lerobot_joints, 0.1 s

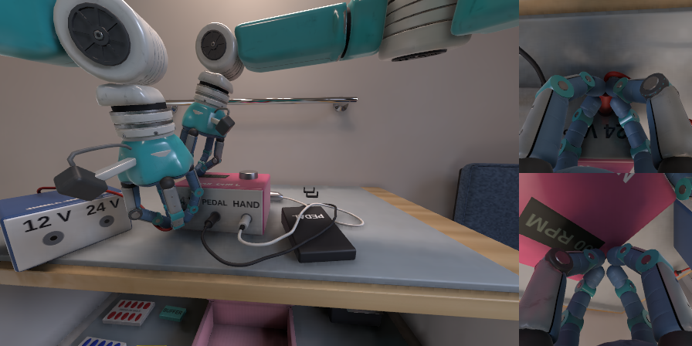R joints 104 30 -83 76 103 -67 0, 538 21 104, 14 29 -95, 38 87 32, 8, tips 0 -10 122, 11 0 123, 0 11 123, -11 0 123. L joints 96 39 -81 110 82 -77 27, 433 42 46, 21 -9 -97, -38 91 -17, 10, tips 0 9 120, 9 0 120, 0 -14 123, -15 0 123. Torso joints 320. Base. Camera 168 -23 165, 95 -24 -19, -24 -97 0
{"right_j1.pos": 104.1, "right_j2.pos": 30.3, "right_j3.pos": -82.6, "right_j4.pos": 76.2, "right_j5.pos": 103.0, "right_j6.pos": -67.0, "right_j7.pos": 0.2, "right_grip.pos": 6, "right_thumb_x.pos": 0.0, "right_thumb_y.pos": -10.0, "right_thumb_z.pos": 122.2, "right_index_x.pos": 11.0, "right_index_y.pos": 0.0, "right_index_z.pos": 123.3, "right_middle_x.pos": 0.0, "right_middle_y.pos": 11.0, "right_middle_z.pos": 123.1, "right_ring_x.pos": -10.6, "right_ring_y.pos": 0.0, "right_ring_z.pos": 122.8, "left_j1.pos": 96.4, "left_j2.pos": 38.6, "left_j3.pos": -80.7, "left_j4.pos": 110.2, "left_j5.pos": 82.1, "left_j6.pos": -76.7, "left_j7.pos": 26.8, "left_grip.pos": 8, "left_thumb_x.pos": 0.0, "left_thumb_y.pos": 8.9, "left_thumb_z.pos": 119.8, "left_index_x.pos": 8.7, "left_index_y.pos": 0.0, "left_index_z.pos": 120.1, "left_middle_x.pos": 0.0, "left_middle_y.pos": -14.3, "left_middle_z.pos": 123.0, "left_ring_x.pos": -15.4, "left_ring_y.pos": 0.0, "left_ring_z.pos": 122.8, "t1.pos": 320.4, "forward.pos": 0.0, "left.pos": 0.0, "turn_left.pos": 0.0}

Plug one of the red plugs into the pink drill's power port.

{"right_j1.pos": 103.6, "right_j2.pos": 30.0, "right_j3.pos": -83.0, "right_j4.pos": 76.1, "right_j5.pos": 102.8, "right_j6.pos": -66.8, "right_j7.pos": 0.2, "right_grip.pos": 15, "right_thumb_x.pos": 0.0, "right_thumb_y.pos": -21.0, "right_thumb_z.pos": 128.2, "right_index_x.pos": 11.1, "right_index_y.pos": 0.0, "right_index_z.pos": 122.9, "right_middle_x.pos": 0.0, "right_middle_y.pos": 11.5, "right_middle_z.pos": 122.4, "right_ring_x.pos": -11.0, "right_ring_y.pos": 0.0, "right_ring_z.pos": 123.0, "left_j1.pos": 96.4, "left_j2.pos": 38.6, "left_j3.pos": -80.7, "left_j4.pos": 110.1, "left_j5.pos": 82.0, "left_j6.pos": -76.6, "left_j7.pos": 26.8, "left_grip.pos": 24, "left_thumb_x.pos": 0.0, "left_thumb_y.pos": 22.9, "left_thumb_z.pos": 123.8, "left_index_x.pos": 22.7, "left_index_y.pos": 0.0, "left_index_z.pos": 123.1, "left_middle_x.pos": 0.0, "left_middle_y.pos": -22.3, "left_middle_z.pos": 123.0, "left_ring_x.pos": -21.1, "left_ring_y.pos": 0.0, "left_ring_z.pos": 123.2, "t1.pos": 320.0, "forward.pos": 0.0, "left.pos": 0.0, "turn_left.pos": 0.0}
